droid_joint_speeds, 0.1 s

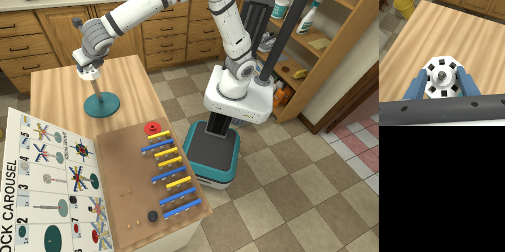R joints 51 27 88 -43 52 -96, 372 -568 1105, -22 -59 -78, -93 36 -1, 50. Torso joints 494. Base. Camera 892 -51 1605, -60 -10 -80, -28 96 9

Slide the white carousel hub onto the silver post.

[-0.11, -0.21, -0.01, 0.09, 0.22, -0.08, 0.54, 0.000, 0.000, 0.000, 0.00]
